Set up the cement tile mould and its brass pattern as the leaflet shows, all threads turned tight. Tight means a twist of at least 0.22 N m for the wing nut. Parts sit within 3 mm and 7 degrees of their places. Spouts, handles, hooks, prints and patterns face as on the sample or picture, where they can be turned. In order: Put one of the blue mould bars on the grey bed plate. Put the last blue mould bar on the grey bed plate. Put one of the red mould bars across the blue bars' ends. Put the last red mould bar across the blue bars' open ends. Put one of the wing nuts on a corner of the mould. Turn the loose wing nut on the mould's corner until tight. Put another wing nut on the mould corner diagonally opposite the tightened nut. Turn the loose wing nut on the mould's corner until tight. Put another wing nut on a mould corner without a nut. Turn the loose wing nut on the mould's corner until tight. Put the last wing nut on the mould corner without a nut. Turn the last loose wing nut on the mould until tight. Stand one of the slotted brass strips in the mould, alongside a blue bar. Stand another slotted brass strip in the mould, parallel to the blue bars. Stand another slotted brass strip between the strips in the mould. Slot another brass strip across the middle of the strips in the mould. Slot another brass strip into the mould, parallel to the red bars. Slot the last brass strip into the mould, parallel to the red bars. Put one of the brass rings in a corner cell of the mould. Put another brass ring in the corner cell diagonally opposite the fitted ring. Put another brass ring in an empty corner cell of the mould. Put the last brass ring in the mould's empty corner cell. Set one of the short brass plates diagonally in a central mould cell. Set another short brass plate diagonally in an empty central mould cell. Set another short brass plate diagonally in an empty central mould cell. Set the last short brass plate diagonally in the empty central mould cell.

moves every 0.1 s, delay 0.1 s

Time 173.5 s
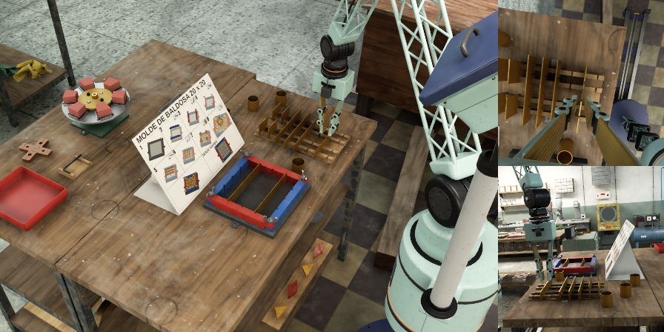C543 R571829660500600500586500449020e595641608

R500506500
R500511500
R500517500
R501519500501501500500
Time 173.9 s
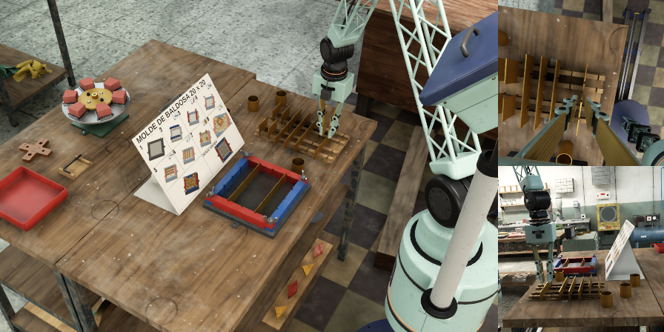C543 R571833660500600500586500449020e594644611

R501517500
R500512500
R499506500500500500500
hold
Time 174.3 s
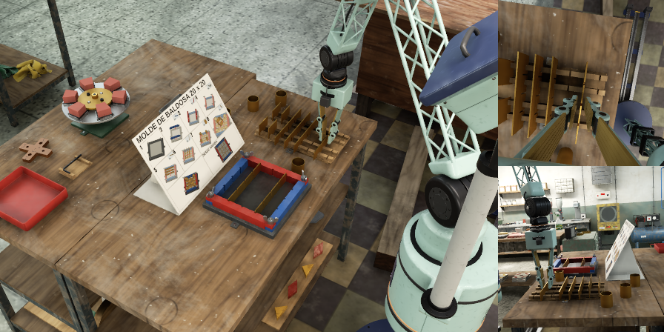C543 R571838660500600500586500449020e592646614

hold
R501500500500500500480
hold
R500500500
hold
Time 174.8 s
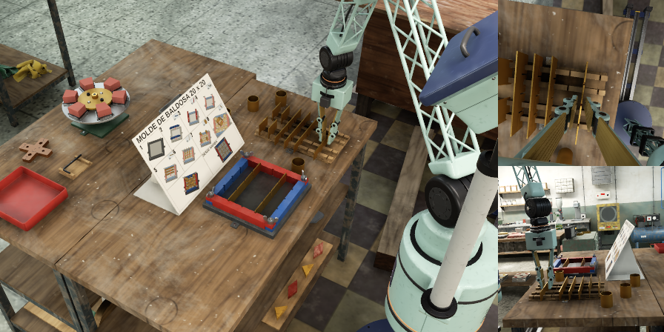C543 R571838660500600500586500449017e592647614

hold
hold
hold
hold
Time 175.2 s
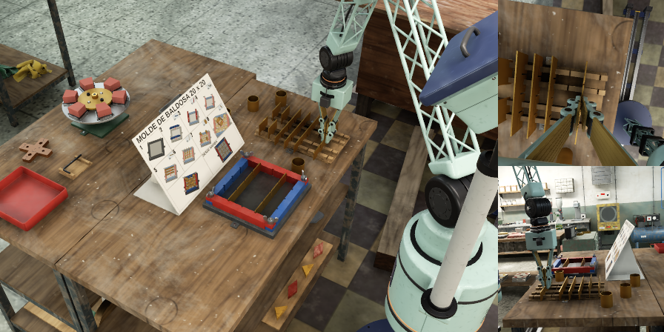C543 R571838660500600500586500449002e592647614

R500490500
R500480500
R500468500
R499464499
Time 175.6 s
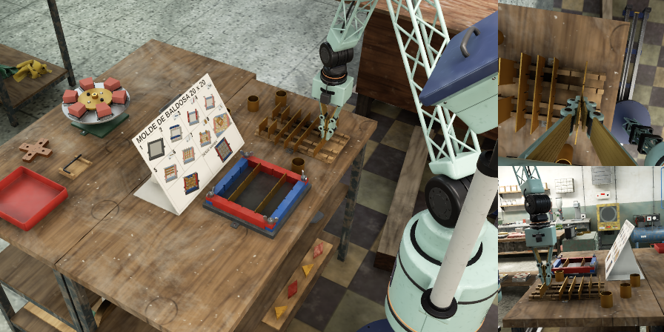C543 R571831660500600500586500449002e594642609

R493465493
R485471485
R474481473
R465488464499500500500
